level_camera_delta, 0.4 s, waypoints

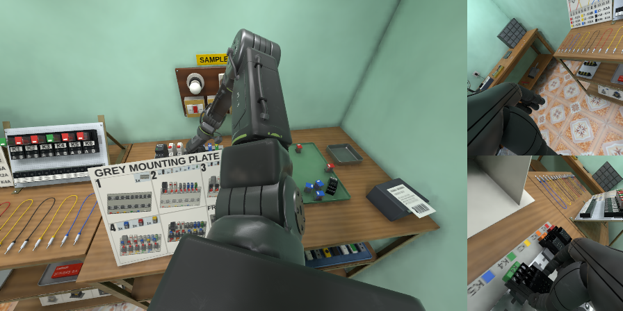R -147 524 532, 6 100 1, -96 6 -26, 14, tips 13 20 104, 12 56 105, 6 37 53, -9 35 47, -18 35 43. L -505 241 -214, 0 100 0, 97 0 -26, 81, tips 13 10 103, 18 -89 104, 3 -90 105, -11 -90 102, -24 -88 86. Base. Head -75 43. Camera 1402, 0 68 73, 100 0 0

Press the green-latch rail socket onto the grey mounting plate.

R477515495499516507487t504528489i506472487m500500500r500500500l500500500 L500500500500500500500 B500500500
